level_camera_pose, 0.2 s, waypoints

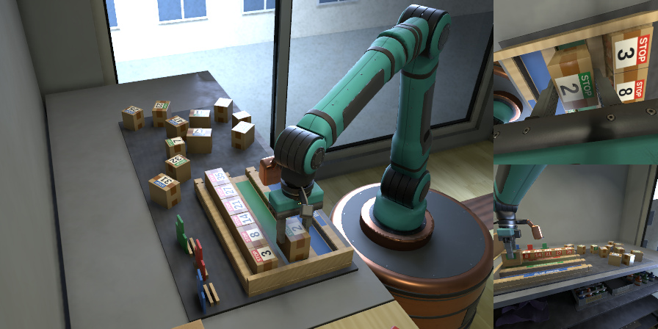R 109 745 819, 0 100 0, -93 0 -37, 50. Camera 852, 0 56 83, 100 0 0
R527686455500600500407500463050

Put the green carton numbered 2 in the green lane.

R527691454500600500407500463047
